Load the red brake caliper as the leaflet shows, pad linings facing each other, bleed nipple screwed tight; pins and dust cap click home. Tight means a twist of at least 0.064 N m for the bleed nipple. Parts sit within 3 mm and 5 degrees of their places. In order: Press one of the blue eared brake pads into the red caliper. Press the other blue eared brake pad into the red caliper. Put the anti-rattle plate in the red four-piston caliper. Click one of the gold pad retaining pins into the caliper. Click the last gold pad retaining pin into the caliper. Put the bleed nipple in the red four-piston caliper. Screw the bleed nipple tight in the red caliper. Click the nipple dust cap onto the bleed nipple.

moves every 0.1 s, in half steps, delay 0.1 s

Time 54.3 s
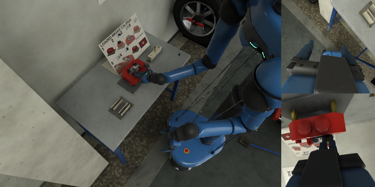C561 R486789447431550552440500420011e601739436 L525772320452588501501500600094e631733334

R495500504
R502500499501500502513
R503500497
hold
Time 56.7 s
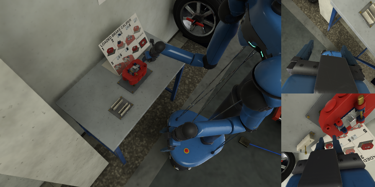C561 R503784476463589525412474461030e602739435 L525772320452588501501500600094e631733334

R524504549469518489500
R524502549470520491500
R524502549470520491500
R524504549469518489500
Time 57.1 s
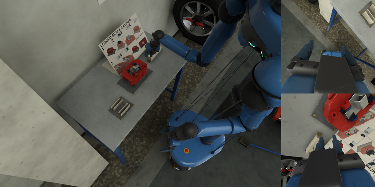C561 R509785486472596508405474481030e593739439 L525772320452588501501500600094e631733334

R524504549469518489500
R524504551470518491500
R524502549470518491500
R526502549469518489500
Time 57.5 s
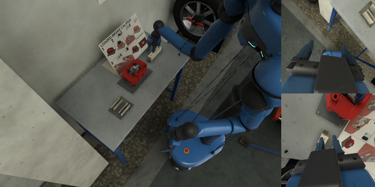C561 R514786498479597488402479500030e585737449 L525772320452588501501500600094e631733334

R526502549469518489500
R524504549470520491500
R524504551472520490500
R524504549472518490500
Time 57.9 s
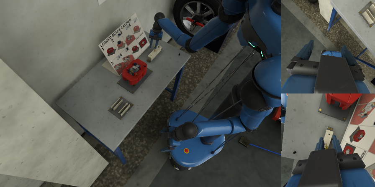C561 R519786508484593468402489518030e578733462 L525772320452588501501500600094e631733334

R521506546472516492500
R515514533479512494500
R510518518488508495500
R504512507
